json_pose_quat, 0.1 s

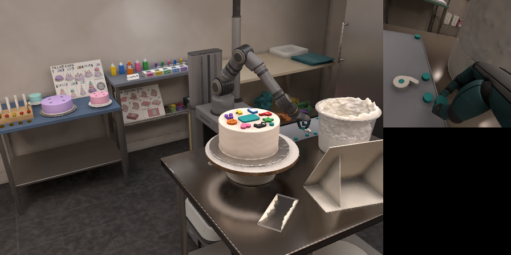R 440 267 64, -28 25 -93, 67 75 0, 6, tips 13 26 104, 13 53 105, 5 36 55. Base. Camera 1787 -978 895, -83 37 -42, 43 90 -4
{"arm": {"position": [0.440, 0.267, 0.064], "rotation": [0.177, -0.350, -0.917, -0.068], "gripper": 0.006, "thumb": [0.013, 0.026, 0.104], "index": [0.013, 0.053, 0.105], "middle": [0.005, 0.036, 0.055]}, "base": [0.000, 0.000, 0.000]}

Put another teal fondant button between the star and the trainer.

{"arm": {"position": [0.442, 0.263, 0.067], "rotation": [0.177, -0.358, -0.914, -0.069], "gripper": 0.000, "thumb": [0.014, 0.037, 0.101], "index": [0.015, 0.042, 0.102], "middle": [0.005, 0.036, 0.054]}}
